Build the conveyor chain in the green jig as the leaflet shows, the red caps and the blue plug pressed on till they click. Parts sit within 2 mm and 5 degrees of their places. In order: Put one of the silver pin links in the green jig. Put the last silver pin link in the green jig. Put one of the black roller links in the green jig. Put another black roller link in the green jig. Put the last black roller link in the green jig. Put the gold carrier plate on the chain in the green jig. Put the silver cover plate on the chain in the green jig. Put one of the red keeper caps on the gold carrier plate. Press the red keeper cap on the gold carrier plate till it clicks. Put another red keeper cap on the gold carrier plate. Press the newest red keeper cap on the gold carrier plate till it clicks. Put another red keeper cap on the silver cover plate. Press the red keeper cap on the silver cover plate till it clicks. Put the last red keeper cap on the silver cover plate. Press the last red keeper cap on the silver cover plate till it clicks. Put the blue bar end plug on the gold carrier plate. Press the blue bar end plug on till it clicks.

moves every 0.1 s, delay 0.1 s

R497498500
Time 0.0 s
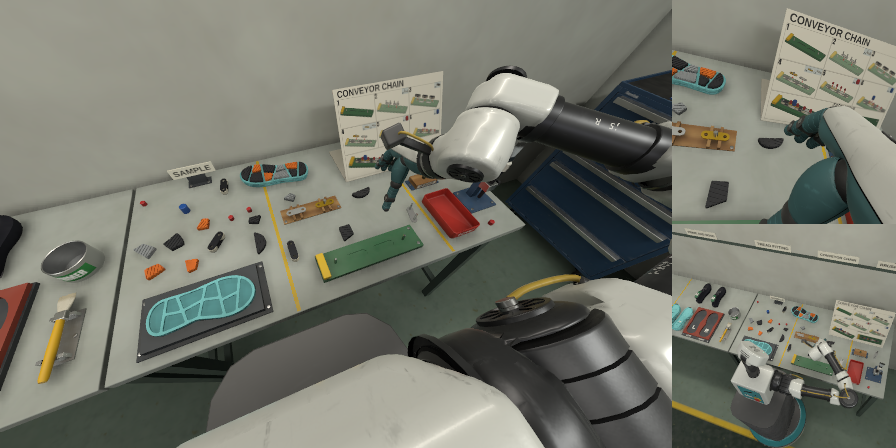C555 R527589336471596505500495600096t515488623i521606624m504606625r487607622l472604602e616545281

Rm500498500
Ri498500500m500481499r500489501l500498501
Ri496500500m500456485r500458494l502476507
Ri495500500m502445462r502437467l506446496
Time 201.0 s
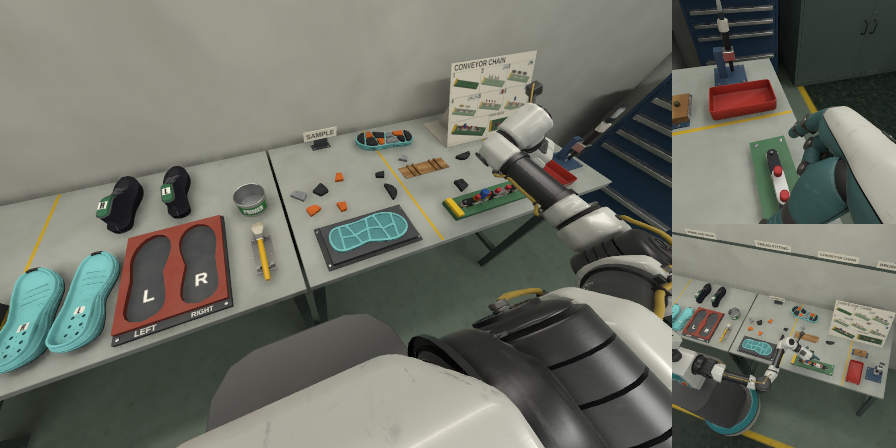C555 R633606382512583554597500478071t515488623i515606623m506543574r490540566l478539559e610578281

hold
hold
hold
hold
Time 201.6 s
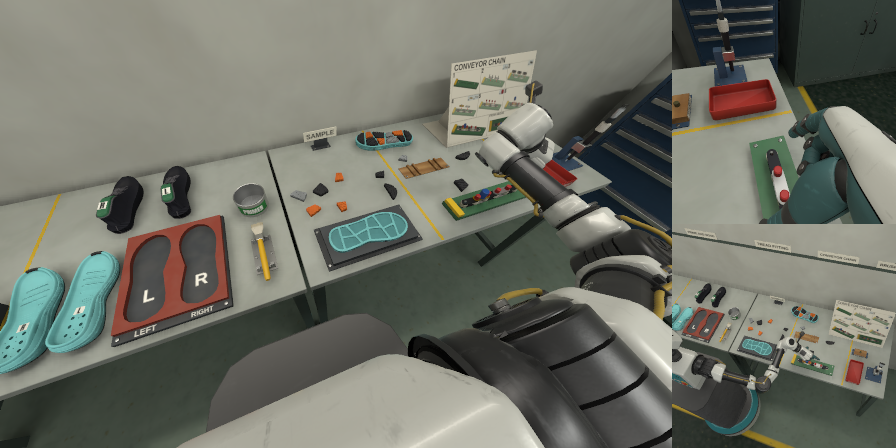C555 R633606382512583554597500478071t515488623i515606623m506543574r490540566l478539559e610578281

done
